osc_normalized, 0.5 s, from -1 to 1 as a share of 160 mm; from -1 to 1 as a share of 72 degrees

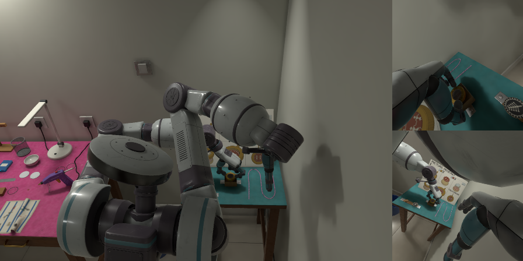R 330 -387 382, 0 0 -100, 100 0 0, 119, tips 21 -14 152, 30 130 154, 6 130 155. L 613 -220 42, 1 0 -100, 13 99 1, 25, tips 23 -27 133, 25 -89 135, 9 -55 79. Base. Camera -444 -343 1145, 77 20 -60, 20 -98 -8

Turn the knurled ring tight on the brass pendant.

[0.000, 0.000, 0.000, 0.000, 0.000, 0.000, -1.00, 0.000, 0.000, 0.000, 0.000, 0.000, 0.000, 0.000, 0.000, 0.000, -0.006, -0.001, -0.001, 0.001, -0.001, -0.630, 0.84, 0.000, 0.000, 0.000, 0.000, 0.000, 0.000, 0.000, 0.000, 0.000, 0.000, 0.000, 0.000]
